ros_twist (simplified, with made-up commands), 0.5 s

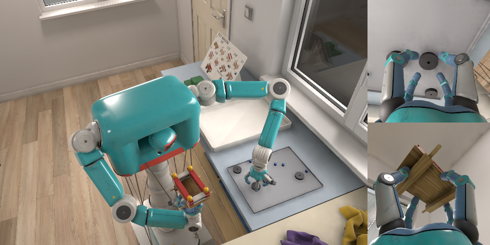R 384 0 303, -1 0 100, 100 0 1, 93, tips 0 -53 123, 39 0 123, 0 53 123, -41 0 124. L 346 371 35, 0 1 -100, 75 -66 0, 54, tips 0 34 123, 34 0 123, 0 -34 123, -34 0 123. Base. Camera 919 -254 1203, -66 31 -68, 48 88 -6

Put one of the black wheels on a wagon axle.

right_twist: {linear: {x: 0.000, y: 0.000, z: 0.000}, angular: {x: 0.00, y: 0.00, z: 0.00}}
right_gripper: {position: 0.078}
right_thumb: {thumb_x: 0.000, thumb_y: 0.000, thumb_z: 0.000}
right_index: {index_x: 0.000, index_y: 0.000, index_z: 0.000}
right_middle: {middle_x: 0.000, middle_y: 0.000, middle_z: 0.000}
right_ring: {ring_x: 0.000, ring_y: 0.000, ring_z: 0.000}
left_twist: {linear: {x: -0.001, y: 0.001, z: -0.034}, angular: {x: -0.01, y: 0.00, z: 0.00}}
left_gripper: {position: 0.055}
left_thumb: {thumb_x: 0.000, thumb_y: 0.000, thumb_z: 0.000}
left_index: {index_x: 0.000, index_y: 0.000, index_z: 0.000}
left_middle: {middle_x: 0.000, middle_y: 0.000, middle_z: 0.000}
left_ring: {ring_x: 0.000, ring_y: 0.000, ring_z: 0.000}
cmd_vel: {linear: {x: 0.000, y: 0.000}, angular: {z: 0.000}}
